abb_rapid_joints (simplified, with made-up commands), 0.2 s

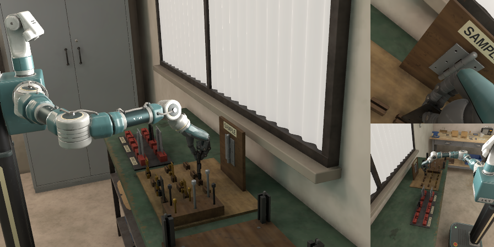R joints 79 70 -80 87 74 -54 21, 613 -394 906, 0 0 -100, 100 0 0, 0, tips 15 41 124, 23 55 125, 7 55 125, -10 42 56, -22 42 51. Torso joints 630. Base. Camera 187 -1647 1490, 28 90 -33, 95 -31 -6
MoveAbsJ [79.2,69.8,-80.2,86.9,73.5,-54.2,20.7], v10, fine, tool0;
g_MoveTo 0.0;
Set_thumb [15.4,41.4,124.4];
Set_index [23.3,54.7,125.4];
Set_middle [6.9,54.8,125.1];
Set_ring [-10.5,42.1,56.0];
Set_little [-22.1,42.0,50.8];
Set_torso [630.0];
Set_base [0.0,0.0,0.0];

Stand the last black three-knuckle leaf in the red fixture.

MoveAbsJ [79.2,69.7,-80.2,86.9,73.5,-54.3,20.7], v10, fine, tool0;
Set_thumb [17.1,55.5,119.3];
Set_index [21.9,47.6,122.7];
Set_middle [6.1,48.0,121.6];
Set_ring [-10.7,42.3,55.8];
Set_little [-21.7,42.0,50.6];
Set_base [-0.1,-0.1,0.0];
